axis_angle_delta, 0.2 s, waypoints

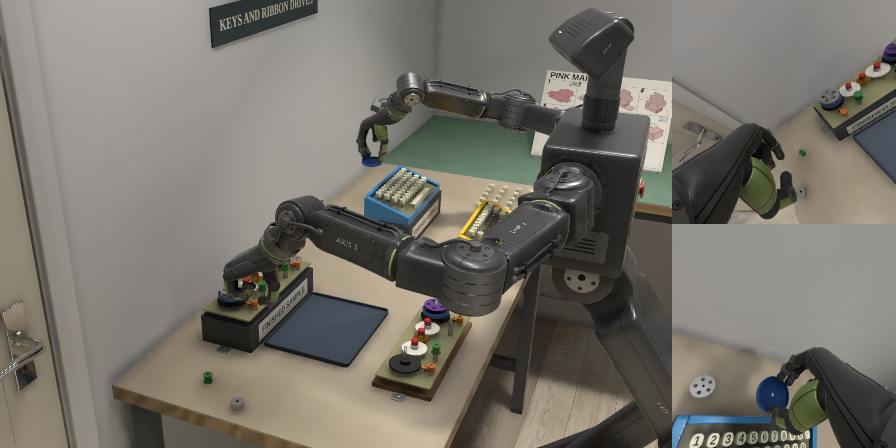R 601 -321 1020, 1 0 -100, 92 -38 1, 36, tips 15 21 124, 24 71 125, 5 72 125, -10 43 56, -22 42 51. L 516 467 1002, 1 -2 -100, -100 -2 0, 8, tips 17 -30 107, 18 -64 108, 6 -43 74, -10 -40 66, -21 -39 60. Base. Camera -91 1473 1687, 37 -83 -41, -91 -41 0

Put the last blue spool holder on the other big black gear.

right position: -0.8 5.4 0.2; rotation: -0.01 0.02 1.00 3.0; gripper: 2.1; thumb: 0.2 1.8 -0.4; index: -0.1 -0.8 -0.2; middle: 0.0 -0.9 -0.3; ring: 0.0 0.0 0.0; little: 0.0 0.0 0.0
left position: 0.0 0.0 0.0; gripper: 0.9; thumb: 0.0 0.1 0.0; index: -0.1 0.0 0.0; middle: 0.0 0.0 0.0; ring: 0.0 0.0 -0.1; little: 0.0 0.0 0.0
base: 0.0 0.0 0.0
